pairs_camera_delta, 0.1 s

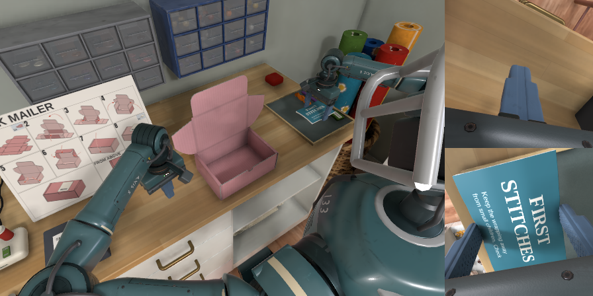R 365 -146 936, 3 68 74, -53 -62 59, 85. L -147 124 663, 3 69 72, -72 52 -46, 0. Base. Camera 706, -4 -68 -73

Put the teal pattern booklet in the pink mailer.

R: position x=-54 y=+18 z=-37 rotation rx=-0.5 ry=-0.6 rz=-0.4 grip=-1 | L: position x=+0 y=+0 z=+0 | base forward=+0 left=+0 turn_left=+0.0
